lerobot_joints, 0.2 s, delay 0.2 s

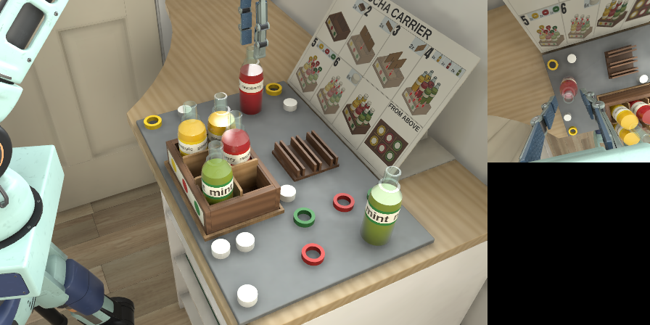R joints -47 44 -11 61 8 76 18, 496 409 193, -1 0 -100, 32 -95 0, 55. Torso joints 399. Base. Camera 355 -557 738, 9 73 -68, 99 -12 0
{"j1.pos": -47.0, "j2.pos": 44.3, "j3.pos": -11.2, "j4.pos": 60.9, "j5.pos": 8.4, "j6.pos": 75.8, "j7.pos": 18.4, "grip.pos": 40, "t1.pos": 399.4, "forward.pos": 0.0, "left.pos": 0.0, "turn_left.pos": 0.0}

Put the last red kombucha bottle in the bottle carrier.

{"j1.pos": -47.1, "j2.pos": 45.3, "j3.pos": -11.0, "j4.pos": 63.1, "j5.pos": 8.5, "j6.pos": 72.6, "j7.pos": 18.3, "grip.pos": 40, "t1.pos": 399.4, "forward.pos": 0.0, "left.pos": -0.1, "turn_left.pos": 0.0}
